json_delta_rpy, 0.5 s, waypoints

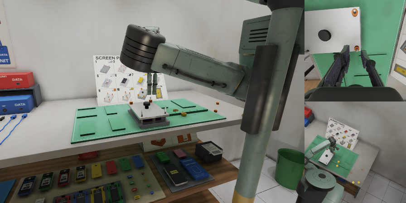R 611 204 114, -1 1 -100, 100 -5 -1, 29. Base. Camera -124 464 284, 90 -33 -28, -34 -94 1

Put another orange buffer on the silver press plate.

{"arm": {"position": {"x": -7.9, "y": -188.6, "z": -23.7}, "rotation": {"roll": -0.3, "pitch": 0.1, "yaw": 0.0}}, "base": {"forward": 0.0, "left": 0.3, "turn_left": 0.0}}
